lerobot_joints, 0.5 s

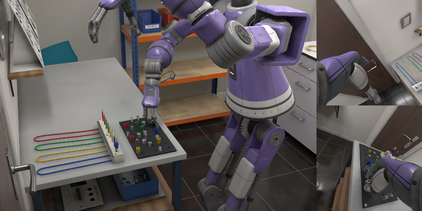R joints 31 62 -54 123 54 -44 -8, 312 -142 16, 0 0 -100, 49 87 0, 16, tips 15 31 124, 24 62 125, 6 62 125, -10 40 66. L joints 110 37 -48 85 63 -108 35, 536 209 497, 0 0 -100, -100 0 0, 96, tips 15 12 123, 21 -106 124, 4 -106 125, -13 -107 122. Torso joints 516. Base. Camera 765 1156 773, -31 -84 -45, -94 35 -1
{"right_j1.pos": 30.9, "right_j2.pos": 61.8, "right_j3.pos": -53.9, "right_j4.pos": 123.3, "right_j5.pos": 54.0, "right_j6.pos": -43.5, "right_j7.pos": -8.4, "right_grip.pos": 17, "right_thumb_x.pos": 15.0, "right_thumb_y.pos": 31.1, "right_thumb_z.pos": 124.3, "right_index_x.pos": 23.9, "right_index_y.pos": 62.4, "right_index_z.pos": 125.3, "right_middle_x.pos": 6.0, "right_middle_y.pos": 62.3, "right_middle_z.pos": 125.4, "right_ring_x.pos": -10.1, "right_ring_y.pos": 40.2, "right_ring_z.pos": 66.1, "left_j1.pos": 109.8, "left_j2.pos": 36.7, "left_j3.pos": -48.3, "left_j4.pos": 84.7, "left_j5.pos": 62.9, "left_j6.pos": -108.1, "left_j7.pos": 34.8, "left_grip.pos": 100, "left_thumb_x.pos": 15.1, "left_thumb_y.pos": 12.0, "left_thumb_z.pos": 123.1, "left_index_x.pos": 21.1, "left_index_y.pos": -105.7, "left_index_z.pos": 124.2, "left_middle_x.pos": 4.0, "left_middle_y.pos": -106.2, "left_middle_z.pos": 125.3, "left_ring_x.pos": -12.5, "left_ring_y.pos": -106.9, "left_ring_z.pos": 121.5, "t1.pos": 515.9, "forward.pos": 0.0, "left.pos": 0.0, "turn_left.pos": 0.0}

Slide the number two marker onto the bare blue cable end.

{"right_j1.pos": 30.9, "right_j2.pos": 61.8, "right_j3.pos": -53.8, "right_j4.pos": 123.3, "right_j5.pos": 54.0, "right_j6.pos": -43.6, "right_j7.pos": -8.4, "right_grip.pos": 0, "right_thumb_x.pos": 15.0, "right_thumb_y.pos": 38.3, "right_thumb_z.pos": 124.3, "right_index_x.pos": 23.9, "right_index_y.pos": 53.3, "right_index_z.pos": 125.5, "right_middle_x.pos": 6.0, "right_middle_y.pos": 53.1, "right_middle_z.pos": 125.5, "right_ring_x.pos": -10.0, "right_ring_y.pos": 40.2, "right_ring_z.pos": 66.4, "left_j1.pos": 109.8, "left_j2.pos": 36.7, "left_j3.pos": -48.3, "left_j4.pos": 84.7, "left_j5.pos": 62.9, "left_j6.pos": -108.1, "left_j7.pos": 34.8, "left_grip.pos": 100, "left_thumb_x.pos": 15.1, "left_thumb_y.pos": 12.0, "left_thumb_z.pos": 123.1, "left_index_x.pos": 21.1, "left_index_y.pos": -105.7, "left_index_z.pos": 124.2, "left_middle_x.pos": 4.0, "left_middle_y.pos": -106.2, "left_middle_z.pos": 125.3, "left_ring_x.pos": -12.5, "left_ring_y.pos": -106.9, "left_ring_z.pos": 121.5, "t1.pos": 515.9, "forward.pos": -0.1, "left.pos": -0.1, "turn_left.pos": 0.0}
